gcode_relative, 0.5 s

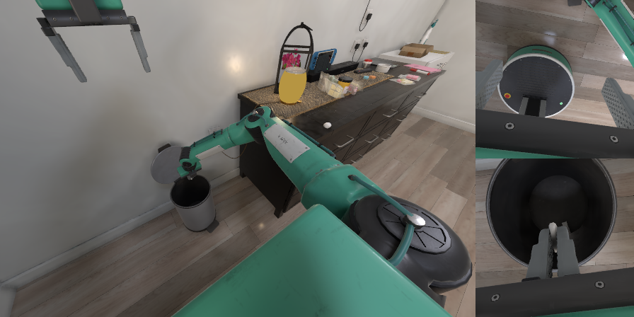R 739 -142 483, 30 4 -95, 7 -100 -2, 7. L 577 -37 1070, 0 0 -100, 0 -100 0, 110. Camera 123 -46 1168, 60 -40 -69, -55 -83 0

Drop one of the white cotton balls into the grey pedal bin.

T1 G91 G1 X6.4 Y14.0 Z-103.7 A0.4 B-0.5 C2.3 S6.5
